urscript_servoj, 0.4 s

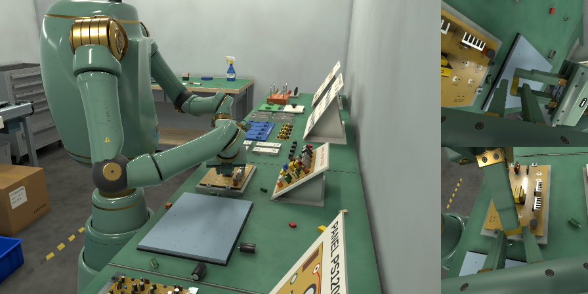R joints 7 27 -14 111 101 -103 -31, 360 -136 889, 0 71 -71, 100 0 0, 25. L joints 37 14 -62 101 75 -73 83, 360 -108 906, 0 -71 -71, 0 -71 71, 22. Torso joints 387. Base. Camera 297 -1138 1306, 5 95 -32, 100 -5 0
servoj([0.1283, 0.4759, -0.2479, 1.9396, 1.7671, -1.8023, -0.5484]) # right
rq_move(197) # right
servoj([0.6441, 0.2472, -1.0852, 1.7615, 1.3097, -1.2679, 1.4490]) # left
rq_move(204) # left
set_torso([0.387])
set_base([0.000, 0.000, 0.0000])

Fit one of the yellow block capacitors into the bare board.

rq_move(207) # right
servoj([0.6419, 0.2242, -1.0914, 1.7234, 1.3046, -1.2564, 1.4332]) # left
